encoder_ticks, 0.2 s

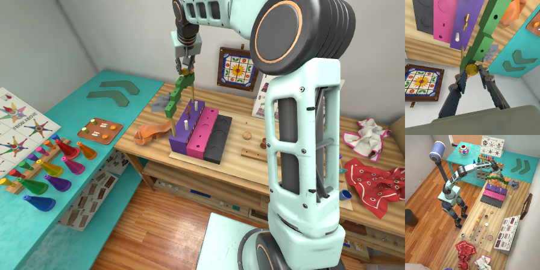R joints -24 36 24 69 -21 50 14, 598 432 382, 39 27 -88, -59 81 -1, 34. Torso joints 442. Base. Camera -9 157 751, 59 19 -79, 30 -95 0
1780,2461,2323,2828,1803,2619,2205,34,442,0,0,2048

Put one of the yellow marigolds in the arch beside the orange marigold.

1780,2461,2323,2832,1803,2615,2206,45,442,0,0,2048
